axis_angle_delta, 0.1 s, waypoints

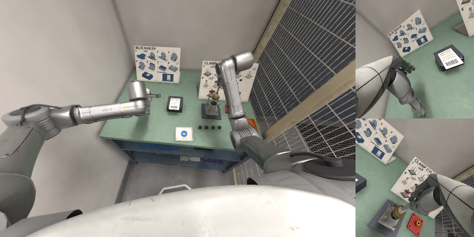R 678 -366 278, 0 0 -100, 97 -24 0, 0, tips 17 42 134, 27 58 135, 6 59 135, -11 47 60. L 643 81 208, 0 0 -100, -100 0 0, 104, tips 9 10 133, 25 -112 135, 6 -113 135, -11 -113 131. Base. Camera 129 -13 755, 57 -9 -82, -16 -99 0

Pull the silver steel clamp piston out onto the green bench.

right position: -1.1 4.7 1.3; rotation: 0.13 -0.32 0.94 0.7; gripper: 0.0; thumb: 0.1 1.3 -0.4; index: -0.3 -0.8 -0.3; middle: 0.0 -0.5 -0.3; ring: 0.0 -0.1 0.0
left position: -0.1 0.0 0.0; rotation: -0.54 -0.84 -0.04 0.1
base: 0.0 0.1 0.0
